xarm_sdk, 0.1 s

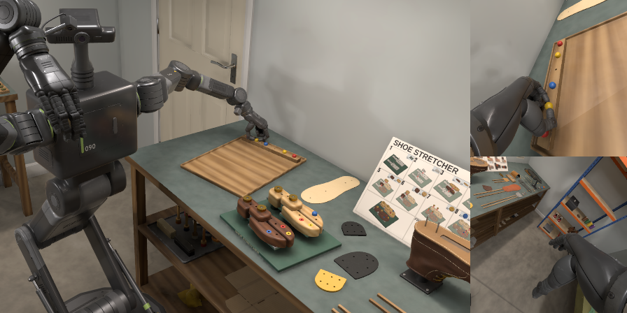R 420 -305 579, 0 0 -100, 100 0 0, 96, tips 15 -12 123, 21 106 124, 4 106 125, -13 107 122, -28 104 102. L 29 814 19, 0 0 -100, -81 -58 0, 7, tips 18 -30 106, 18 -60 108, 7 -44 74, -10 -40 66, -22 -39 59. Base. Camera 1285 -775 1022, -58 67 -47, 73 68 6
right.set_servo_cartesian([419.9, -304.7, 579.1, -180.0, 0.1, 90.0])
right.set_gripper_position(850)
right.move_thumb(15.0, -12.0, 123.1)
right.move_index(21.1, 105.7, 124.2)
right.move_middle(4.0, 106.3, 125.3)
right.move_ring(-12.5, 106.7, 121.6)
right.move_little(-28.1, 104.4, 102.2)
left.set_servo_cartesian([29.0, 814.0, 19.4, -180.0, -0.2, -54.4])
left.set_gripper_position(58)
left.move_thumb(17.5, -30.1, 106.4)
left.move_index(18.1, -59.5, 108.1)
left.move_middle(6.7, -43.9, 74.3)
left.move_ring(-10.2, -40.3, 65.9)
left.move_little(-21.6, -38.9, 59.4)
base.move(0.0, 0.0, 0.0)

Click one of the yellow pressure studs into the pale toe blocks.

right.set_servo_cartesian([419.9, -304.6, 579.1, -179.9, 0.1, 90.0])
left.set_servo_cartesian([28.8, 813.9, 19.5, -180.0, -0.2, -54.3])
left.set_gripper_position(0)
left.move_thumb(17.5, -35.5, 103.8)
left.move_index(19.0, -54.6, 104.5)
left.move_middle(6.7, -43.9, 71.9)
left.move_ring(-10.2, -40.3, 63.4)
left.move_little(-20.7, -38.9, 56.4)
